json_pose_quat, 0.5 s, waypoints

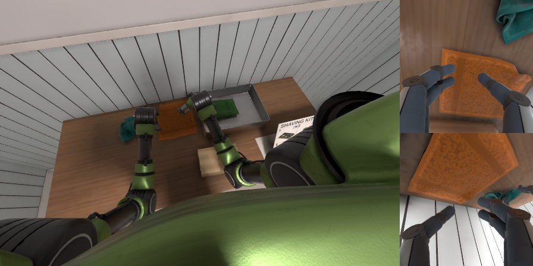R 587 -78 146, 34 52 -78, -68 71 18, 37, tips 0 -27 145, 12 26 147, -12 27 147. L 547 97 102, 4 -1 -100, 100 2 4, 37, tips 0 27 146, 12 -27 147, -12 -26 147. Base. Camera 92 -19 835, 41 -13 -90, -31 -95 0
{"right": {"position": [0.587, -0.078, 0.146], "rotation": [0.265, -0.324, 0.886, 0.197], "gripper": 0.037, "thumb": [0.000, -0.027, 0.145], "index": [0.012, 0.026, 0.147], "middle": [-0.012, 0.027, 0.147]}, "left": {"position": [0.547, 0.097, 0.102], "rotation": [0.020, 0.700, 0.714, 0.011], "gripper": 0.037, "thumb": [0.000, 0.027, 0.146], "index": [0.012, -0.027, 0.147], "middle": [-0.012, -0.026, 0.147]}, "base": [0.000, 0.000, 0.000]}

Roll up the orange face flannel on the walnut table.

{"right": {"position": [0.533, -0.084, 0.099], "rotation": [0.094, -0.566, 0.816, 0.067], "index": [0.012, 0.027, 0.147]}, "left": {"position": [0.529, 0.086, 0.090], "rotation": [0.006, 0.712, 0.702, 0.004], "index": [0.012, -0.026, 0.147], "middle": [-0.012, -0.026, 0.146]}}
